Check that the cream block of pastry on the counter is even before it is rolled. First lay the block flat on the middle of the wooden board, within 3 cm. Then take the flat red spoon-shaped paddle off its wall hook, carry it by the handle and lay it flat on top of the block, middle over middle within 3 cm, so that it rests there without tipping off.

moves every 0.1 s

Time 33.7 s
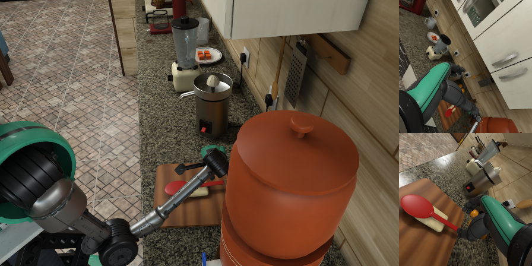C541 R511683422513597521482481597049t515515624i524579625m507579625r490540566l478539559e449675349 L407550474590518460466472410096t515512623i521394624m504394625r487393622l472396602e309606479

R491477491510501488500t500492500i500508500m500508500e483506479
R492482493508500490500t500497500i500503500m500503500e488503479
R494487495506499493500t500492500i500507500m500507500e491502487
R496492497504500496500t500493500i500506500m500506500
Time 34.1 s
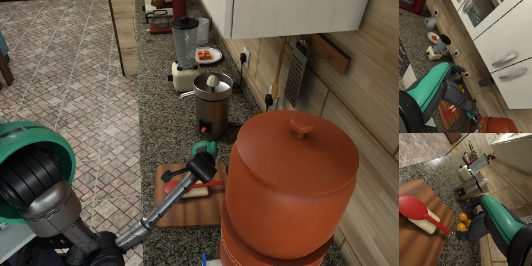C541 R508674420527590533479472594062t515509624i524586626m507585625r490540566l478539559e442677341 L407550474590518460466472410096t515512623i521394624m504394625r487393622l472396602e309606479

hold
hold
hold
hold
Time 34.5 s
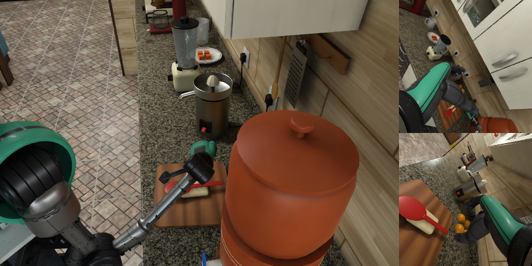C541 R507674419529589534479471593073t515503624i524591626m507591625r490540566l478539559e442677341 L407550474590518460466472410096t515512623i521394624m504394625r487393622l472396602e309606479

hold
hold
hold
hold
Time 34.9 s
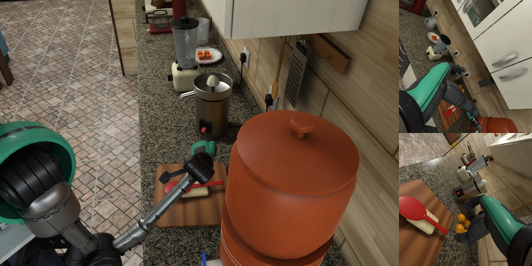C541 R507674419529589534479471593073t515503624i524591626m507591625r490540566l478539559e442677341 L407550474590518460466472410096t515512623i521394624m504394625r487393622l472396602e309606479

hold
hold
hold
hold
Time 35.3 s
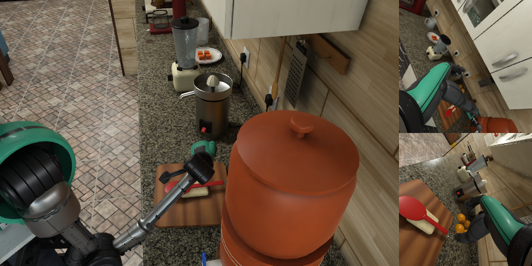C541 R507674419529589534479471593073t515503624i524591626m507591625r490540566l478539559e442677341 L407550474590518460466472410096t515512623i521394624m504394625r487393622l472396602e309606479

done
